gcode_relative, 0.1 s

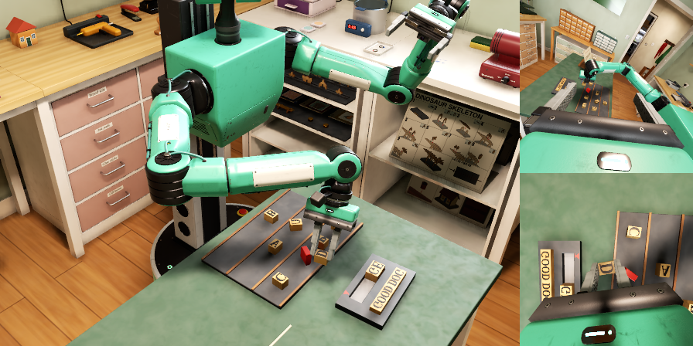R 651 -349 82, 8 -38 -92, -97 -26 2, 29. L 582 93 426, -3 -98 -22, -97 -3 25, 110. Base. Camera 1127 -1151 959, -52 63 -58, 77 64 0

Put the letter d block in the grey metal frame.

T1 G91 G1 X21.0 Y10.4 Z-2.7 A0.1 B-0.1 C-2.2 S19.0
